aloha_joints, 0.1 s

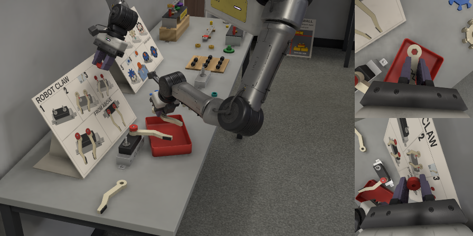R joints 81 48 -108 127 36 -69 -120, 468 -177 290, 53 7 -84, 48 -84 24, 28. L joints 30 16 -84 103 -145 58 -7, 278 -112 98, 1 -55 -84, -100 -1 0, 16. Torso joints 577. Base. Camera 908 1225 898, -40 -77 -49, -89 46 1
[0.522, 0.271, -1.472, 1.795, -2.535, 1.005, -0.115, 0.17, 1.421, 0.838, -1.889, 2.220, 0.629, -1.206, -2.089, 0.30, 0.577, 0.000, 0.000, 0.000]

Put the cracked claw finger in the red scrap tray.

[0.516, 0.270, -1.474, 1.779, -2.538, 0.990, -0.122, 0.00, 1.421, 0.839, -1.889, 2.220, 0.629, -1.205, -2.089, 0.00, 0.577, 0.000, 0.000, 0.000]
